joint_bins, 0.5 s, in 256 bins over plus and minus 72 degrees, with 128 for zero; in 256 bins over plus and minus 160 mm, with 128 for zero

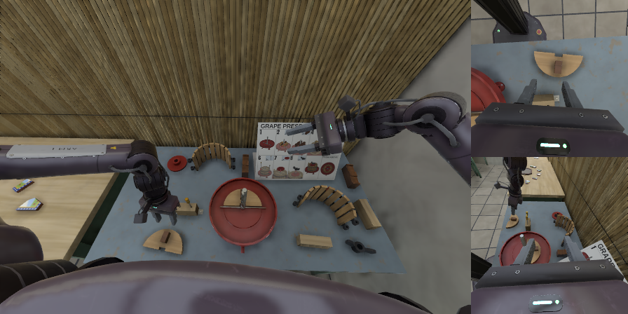R joints 52 64 -38 110 -65 30 -136, 480 -126 390, 10 85 -51, 98 -1 17, 58. L joints 100 64 -127 125 -73 1 -37, 281 277 142, -27 1 -96, 7 100 0, 50. Torso joints 807. Base. Camera 130 8 732, 62 6 -78, 10 -99 0

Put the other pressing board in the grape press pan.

128 128 128 128 128 128 128 134 129 137 126 127 126 126 118 116 128 128 128 128
